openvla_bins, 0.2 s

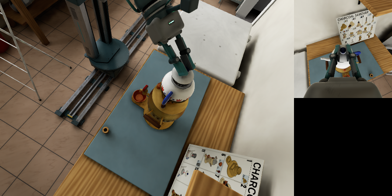R 98 -78 379, 52 80 30, -73 60 -34, 16. Camera 718, 11 -39 -91

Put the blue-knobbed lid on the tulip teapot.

129 128 128 128 128 128 0
